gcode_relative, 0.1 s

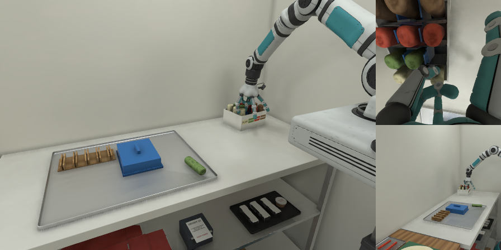R 714 -82 971, 13 2 -99, -64 76 -7, 94, tips 0 -7 146, 111 -36 130, 69 95 129, -25 33 147, 20 6 93. Base. Camera -224 679 1375, 84 -38 -39, -41 -91 0

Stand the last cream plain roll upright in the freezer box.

G91 G1 X0.0 Y0.0 Z0.0 A0.0 B0.0 C0.0 S79.8
